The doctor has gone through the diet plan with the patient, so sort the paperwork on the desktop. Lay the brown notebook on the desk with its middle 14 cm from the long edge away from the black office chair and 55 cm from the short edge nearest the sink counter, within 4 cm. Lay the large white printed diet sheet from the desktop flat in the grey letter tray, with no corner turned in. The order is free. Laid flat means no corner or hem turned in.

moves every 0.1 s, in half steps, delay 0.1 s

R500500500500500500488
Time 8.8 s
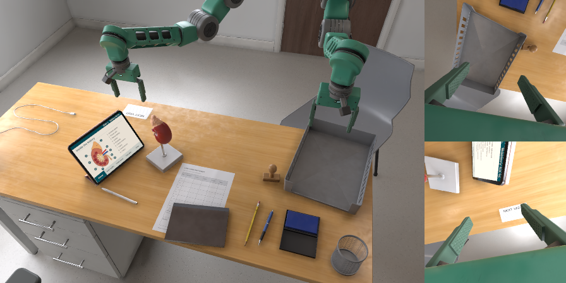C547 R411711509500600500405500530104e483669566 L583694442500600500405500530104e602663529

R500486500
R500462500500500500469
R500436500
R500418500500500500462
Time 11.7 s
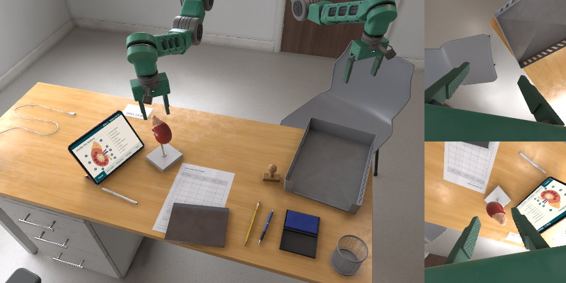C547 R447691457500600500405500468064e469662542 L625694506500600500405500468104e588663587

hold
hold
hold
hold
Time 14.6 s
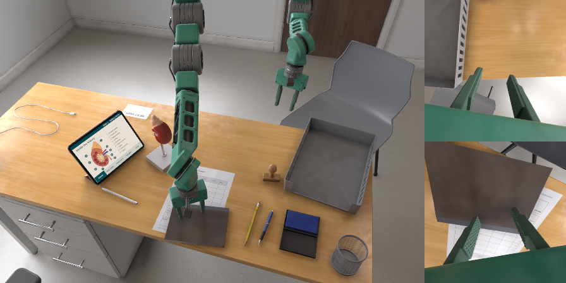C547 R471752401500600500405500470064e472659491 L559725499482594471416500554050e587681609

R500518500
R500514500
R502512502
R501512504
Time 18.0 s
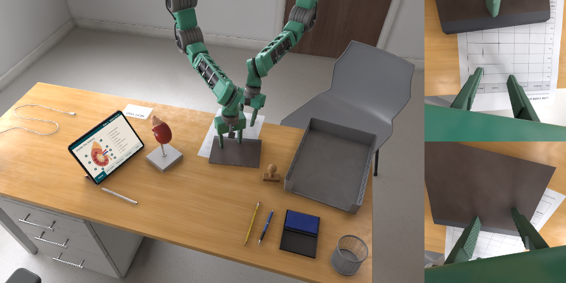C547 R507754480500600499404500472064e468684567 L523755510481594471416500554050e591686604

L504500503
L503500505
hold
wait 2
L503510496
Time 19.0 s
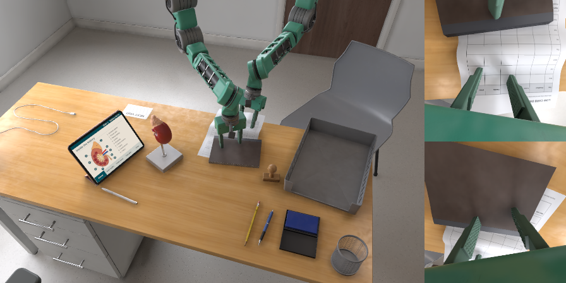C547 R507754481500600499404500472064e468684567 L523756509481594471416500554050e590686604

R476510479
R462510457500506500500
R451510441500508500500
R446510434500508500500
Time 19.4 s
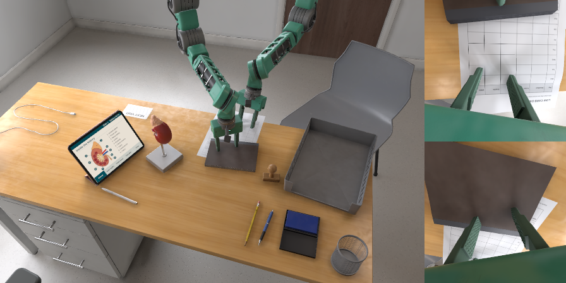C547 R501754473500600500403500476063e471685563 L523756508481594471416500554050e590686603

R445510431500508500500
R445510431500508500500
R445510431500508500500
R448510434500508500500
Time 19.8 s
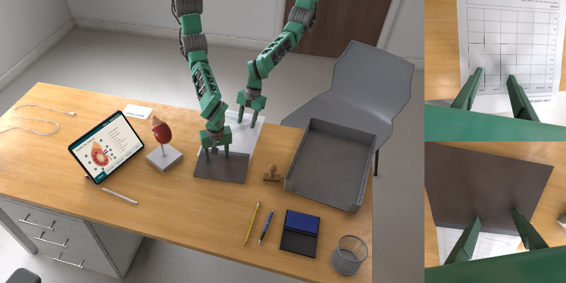C547 R490754459500600500402500482063e474685552 L523756508481594471416500554050e590686603

R453510441500508500500 L505510505
R463510453500506500500 L506510511
R474510470500504500500 L507510518502498498500
R486510487
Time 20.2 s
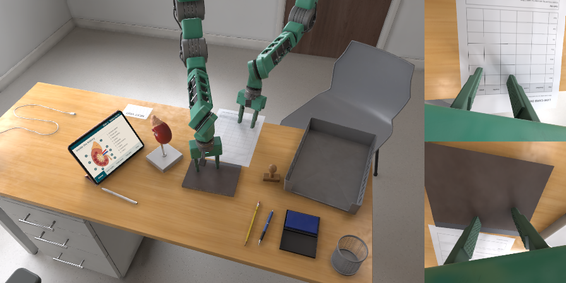C547 R483754449500600500401500486063e474685543 L524756509481594470416500554050e591686604

hold
hold
hold
L502486509
L502462511498500498500
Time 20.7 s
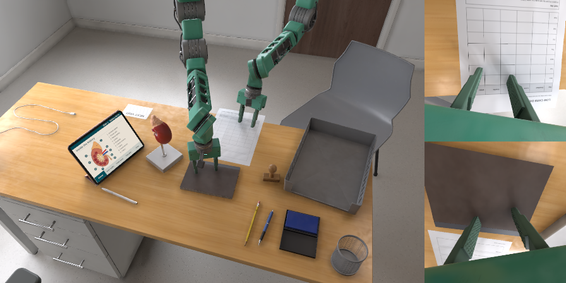C547 R482754449500600500401500486063e474685543 L524756510482594471415500553050e591686605

L500446510492508490500
L501454515487516483500
L502474519484522478500
L503490523483524476500
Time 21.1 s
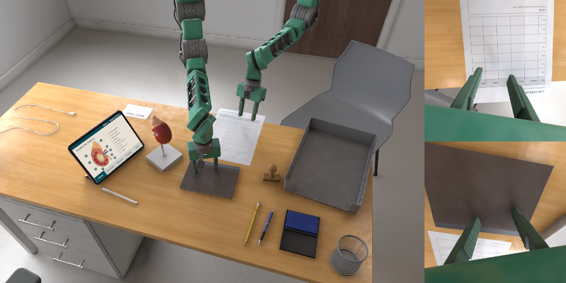C547 R482754448500600500401500486063e474685543 L524747513487593466420510559050e594684607

L501498523483524474500
L502498521483524474500
L502498521483522476500
L502498521481522475500
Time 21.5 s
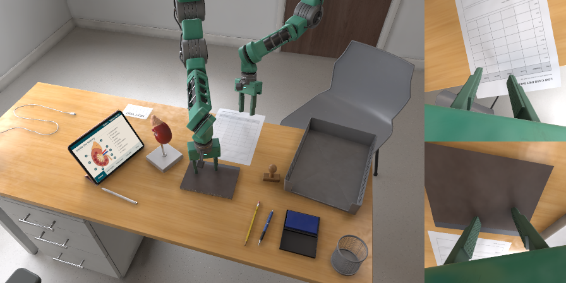C547 R482754448500600500401500486063e474685543 L525746517497589455436533569050e599683607

L499498522481524475500
L500498520483524476500
L501498523483524476500
L499496522483524476500
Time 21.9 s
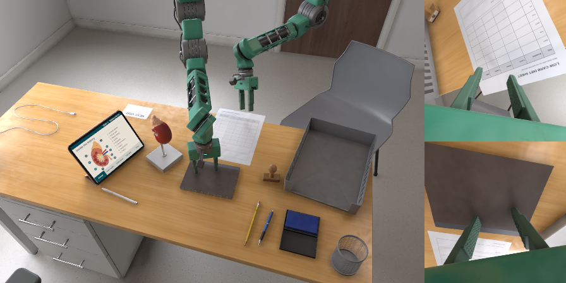C547 R482754448500600500401500486063e474685543 L525746521503583445453550573050e603682607

L499498522483524474500
L498498520483524474500
L498496520481522475500
L499496522481524475500
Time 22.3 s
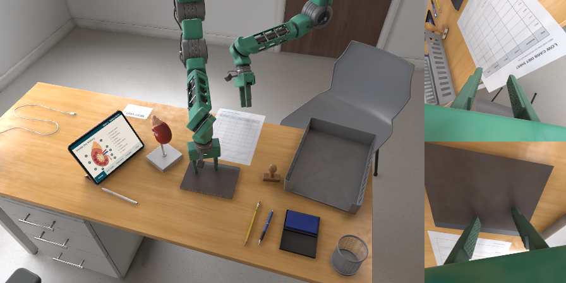C547 R482754448500600500401500486063e474685543 L525745525506575434475565571050e607682604

L499496522483524476500
L499496522483524474500
L495498522483524476500
L495504522483522476500
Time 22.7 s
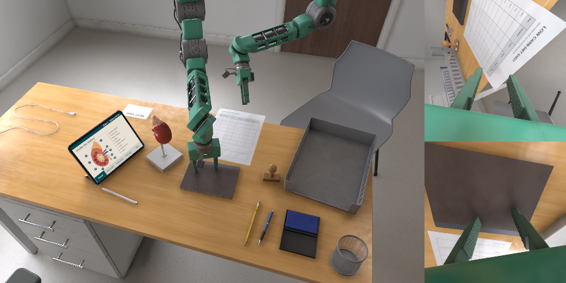C547 R482754448500600500401500486063e474685543 L525744530506564424499577564050e610681601

L495532515484520478500
L492558507487516483500
L496566499
L495552497498504498500
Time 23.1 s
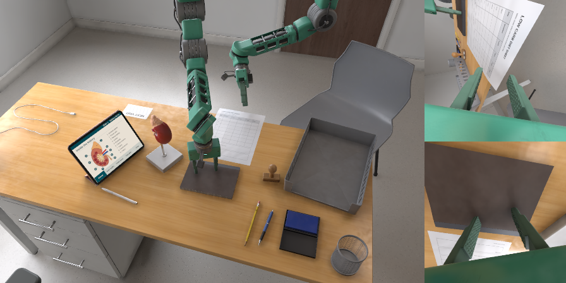C547 R482754448500600500401500486063e474685543 L524753532504555416518582555050e608683599

L496528497
L500512500
hold
hold
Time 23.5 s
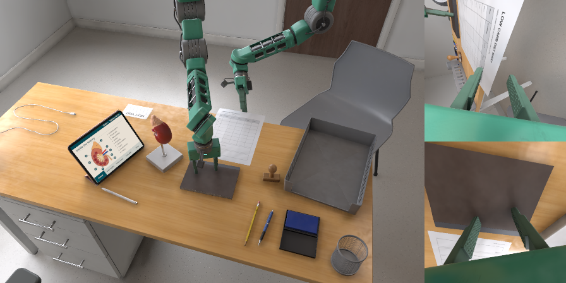C547 R482754448500600500401500486063e474685543 L524757532504555417518582555050e607684599

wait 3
L498500500
L496500497
hold
hold
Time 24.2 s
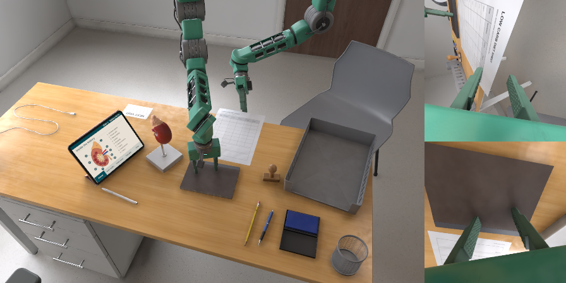C547 R482754448500600500401500486063e474685543 L523757531504555417518582555050e606684599

hold
L497498487
L492498472
L488496461
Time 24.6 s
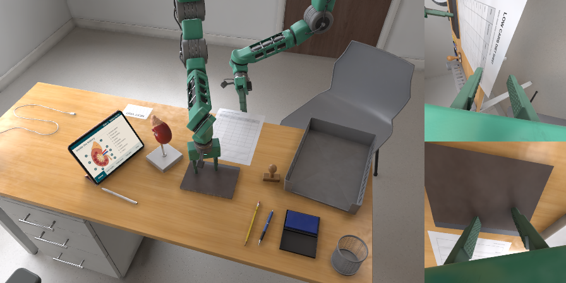C547 R482754448500600500401500486063e474685543 L523757529504555417518582555050e605685600

L487492463
L490486469
L492484480
L496488491
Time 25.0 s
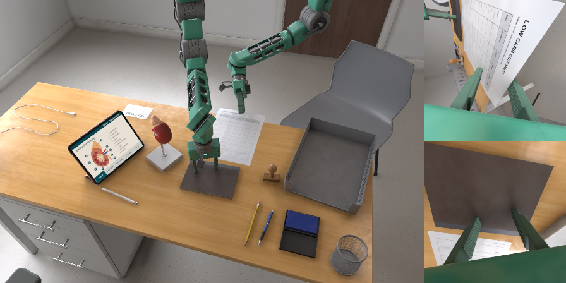C547 R482754448500600500401500486063e474685543 L520754522504555417518582555050e603685601

L498494498
hold
L500500500500498500460
L500500500500498500460
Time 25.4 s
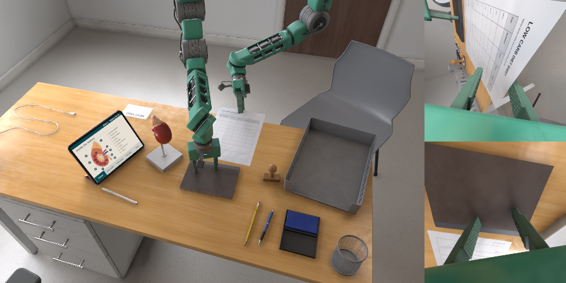C547 R482754448500600500401500486063e474685543 L520754522504555417518582555050e602685601

L500500502500500500460
hold
hold
hold
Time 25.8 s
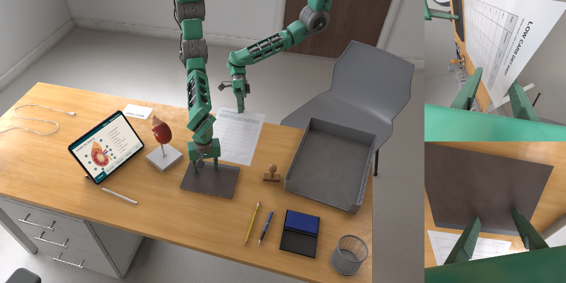C547 R482754448500600500401500486063e474685543 L520754522504555417518582555049e602685601

hold
L500500500500500500460
L500500500500500500461
hold
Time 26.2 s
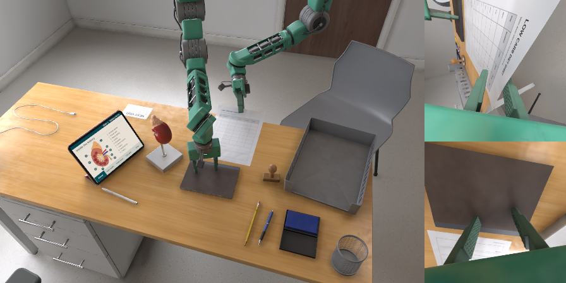C547 R482754448500600500401500486063e474685543 L520754522504555417518582555021e602685601

hold
hold
hold
hold
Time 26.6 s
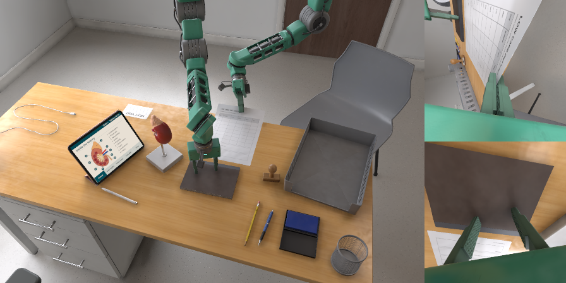C547 R482754448500600500401500486063e474685543 L520754522504555417518582555001e602685601

hold
hold
hold
hold
L504478493504502499500
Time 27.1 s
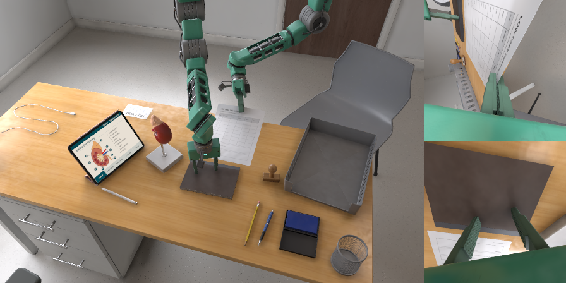C547 R482754448500600500401500486063e474685543 L520754522504555417518582555001e602685601

L507454485511502496500
L511426478518504493500
Re500504502 L514410472520504490500e504472519
L515398466522506490500
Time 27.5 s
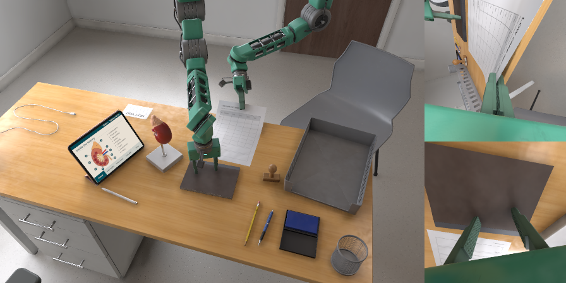C547 R482754448500600500401500486063e474685543 L522741518504563423523575563001e605682604

L514396464522506490500
L514396462522506490500
L512396462522506490500
L511396459522504490500
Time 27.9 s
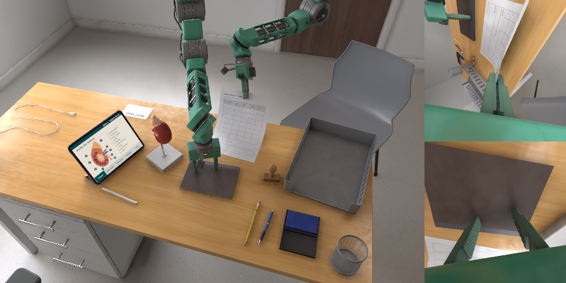C547 R482754448500600500401500486063e474685543 L525722511505573432529564571001e600678606

L507396457520504490500
L507396455520506492500
L507398455520506492500
L507396455520504492500
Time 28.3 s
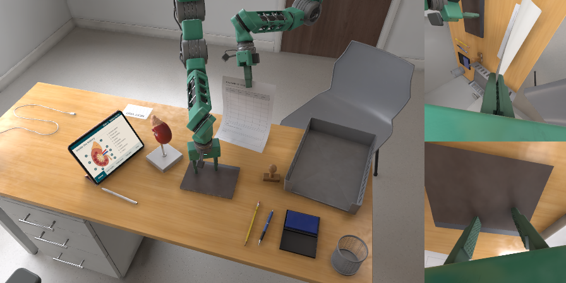C547 R482754448500600500401500486063e474685543 L527699501508583444536550579001e588675598

L509398455520504490500
L515400448518506492500
L524408444518506492500
L538422434514504493500
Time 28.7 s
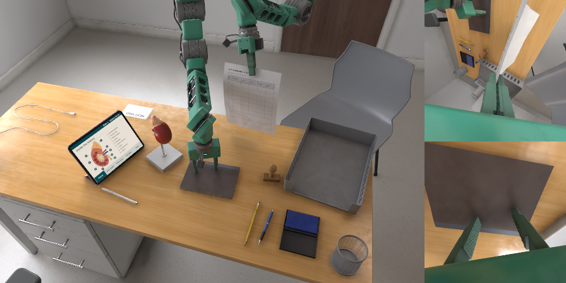C547 R482754448500600500401500486063e474685543 L529681492511588454540539583001e576666585

R498510508 L552436425511502494500e472466427
R503510523 L566460418507502497500e485480436
R511510543 L575478416504502499500
R524510572502502500500 L581492417
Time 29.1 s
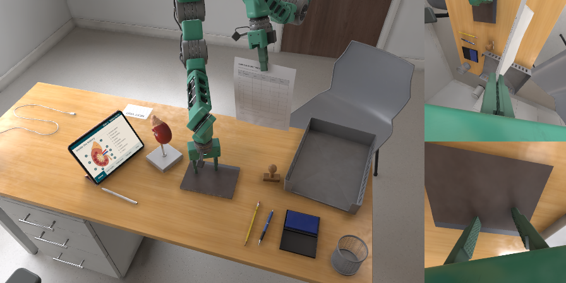C547 R483754450500600499401500486064e474686546 L539670476513591460543531585001e572660571

R531510588 L585500418
R533510595502502500500 L583502417
R533510597502502500500 L583504415
R533510597502502500500 L583504415
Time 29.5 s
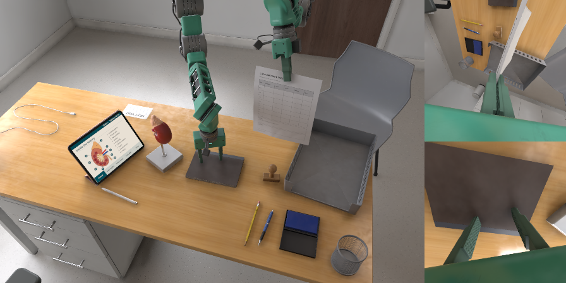C547 R489754465500600499401500488064e472686561 L556669459513591461543530585001e574658561

R534510599502502500500 L583502415
R535510597502502500500 L583502417
R532510599502502500500 L583502415
R531510594502502498500 L583506415
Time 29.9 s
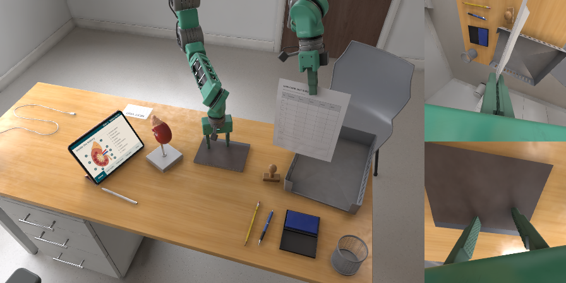C547 R496754483500600499401500489064e466683575 L572669442513591461543530585001e578654548

R529510588 L580514421
R522510570502502500500 L571546445
R516510552 L559578472
R508510532 L541604509
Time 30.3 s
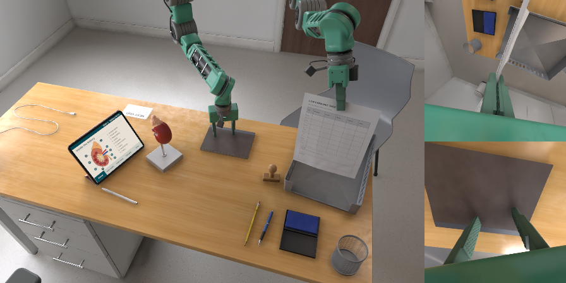C547 R502754497500600499400500491064e459681583 L589676428513591461543531585001e583652541

R502506519 L529606539
R499486512e500502502 L530588570e508560577
R499458512502500500509 L539562588
R498420510 L545550595
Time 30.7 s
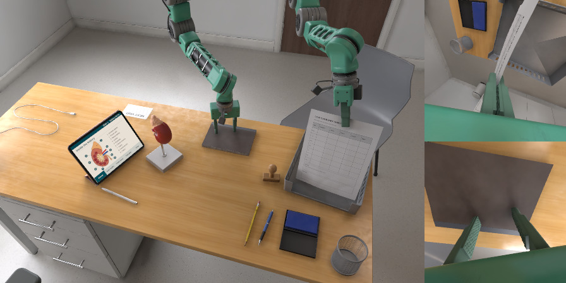C547 R502752500500600500400500491064e458680584 L595692437513591460543531585001e585664555

R493400513500500500530e493494515 L543554595e505526554
R485396523 L539568588e504540589
R481406533502500500534 L535580579
R483424533 L531594568
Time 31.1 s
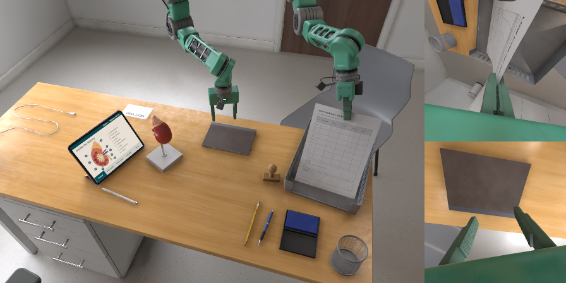C547 R500733503500600499400500491083e456677589 L604704454513591460543531585001e587673573

R486448526 L525598554
R494472511 L522600543
L518596539
L516594532
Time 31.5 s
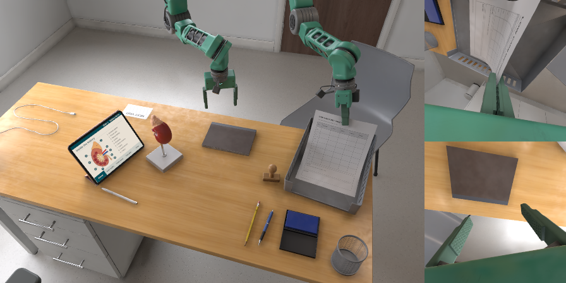C547 R498724508500600500400500491104e455675591 L609726466513591460543531585001e586679584

Re500528498 L511590525
Re500528498 L508588518
Re500528498 L507582514
L506568511
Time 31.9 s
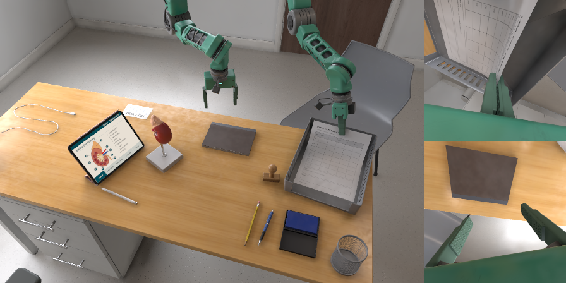C547 R498724508500600500400500491104e455676591 L611744470513591460543531585001e586682588

L502552509
Re500520500 L501528504
Re500522500 L502510502
Re500516500
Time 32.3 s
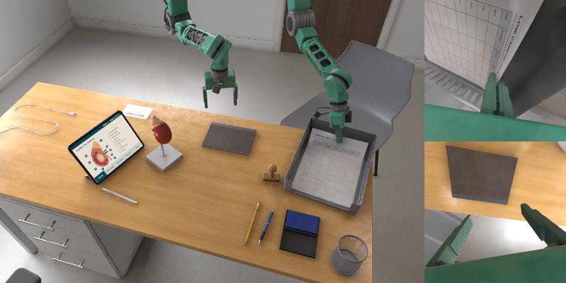C547 R498724508500600500400500491104e455677591 L612750471513591460543531585001e585683589

Re500514500 L500500500
Re500514500
hold
R500500500 L500500500500500500520
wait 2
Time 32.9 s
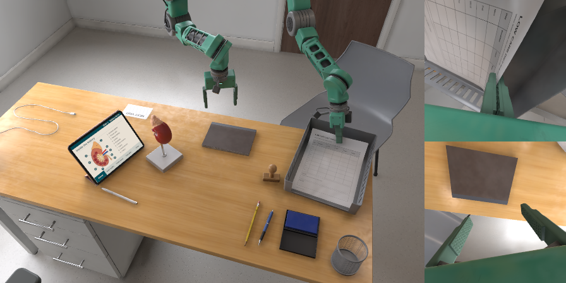C547 R498724508500600500400500491104e455677591 L612750471513591460543531585001e585683589

hold
hold
hold
hold
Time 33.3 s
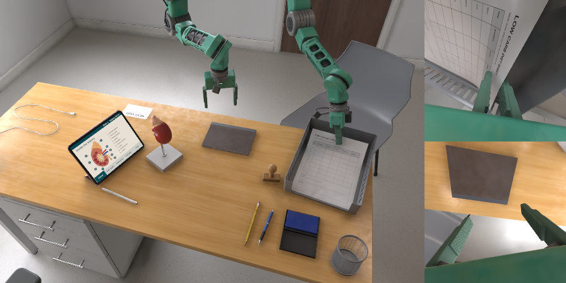C547 R498724508500600500400500491104e455677591 L612751472513591460543531585022e585683589

hold
L500496500
L503482507
L506464511500500500511
L509442516
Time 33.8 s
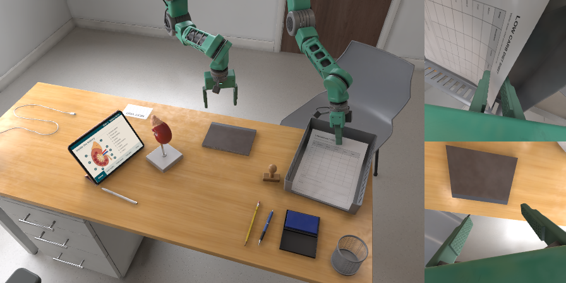C547 R498724508500600500400500491104e455677591 L612748472513591460543531585021e585682590

L509424514500500500540
L505412507500500500540
L498408498500500500540
L496412491502500500540
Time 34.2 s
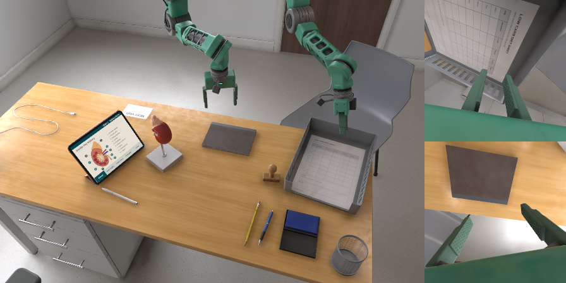C547 R498724508500600500400500491104e455677591 L613733474513591460543531585042e585680592

L494422491502500500540
L495440493500500500540
L497460495500500500540
L498480498
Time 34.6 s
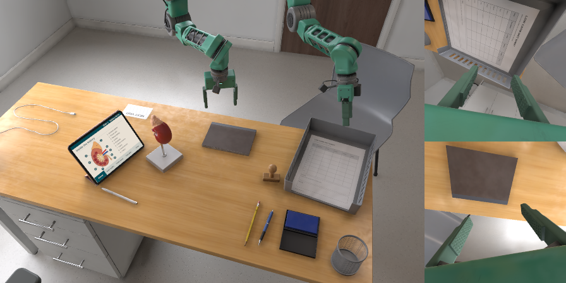C547 R498724508500600500400500491104e455677591 L612718473513591460543531585082e585678589

hold
hold
hold
hold
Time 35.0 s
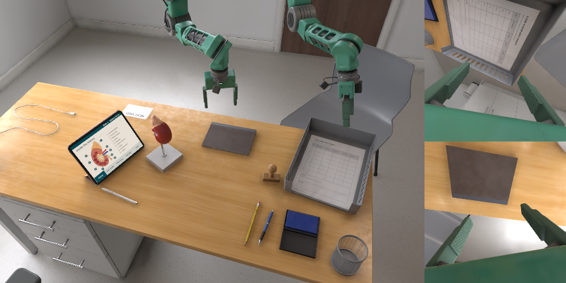C547 R498724508500600500400500491104e455677591 L612717473513591460543531585104e586678589

hold
hold
hold
hold
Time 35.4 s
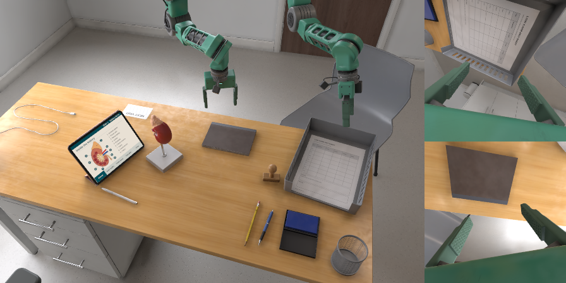C547 R498724508500600500400500491104e455677591 L612717473513591460543531585104e586678589

hold
hold
hold
hold
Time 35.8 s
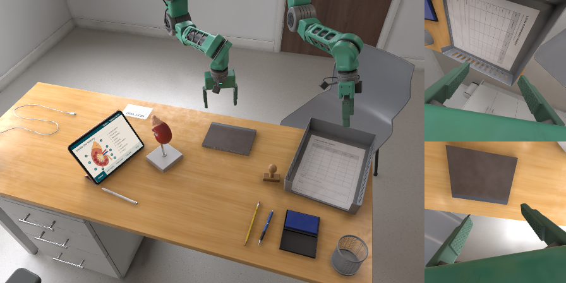C547 R498724508500600500400500491104e455677591 L612717473513591460543531585104e586678589

done
